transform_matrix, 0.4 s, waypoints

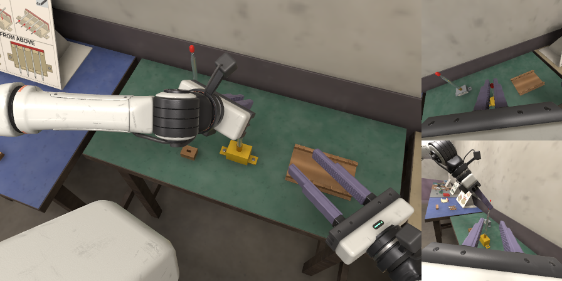R 454 -195 256, 63 75 -18, 76 -64 0, 45. L 559 -46 248, 67 -22 -71, -31 -95 0, 11. Camera 174 -123 797, 45 18 -87, 31 -95 -4
right matrix: 0.111 0.764 0.635 0.454 0.138 -0.645 0.752 -0.195 0.984 0.004 -0.177 0.256; gripper: 0.045
left matrix: 0.672 -0.309 0.673 0.559 -0.219 -0.951 -0.218 -0.046 0.708 -0.001 -0.707 0.248; gripper: 0.011

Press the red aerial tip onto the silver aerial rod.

left matrix: 0.672 -0.309 0.673 0.558 -0.219 -0.951 -0.218 -0.045 0.708 -0.001 -0.707 0.244; gripper: 0.007
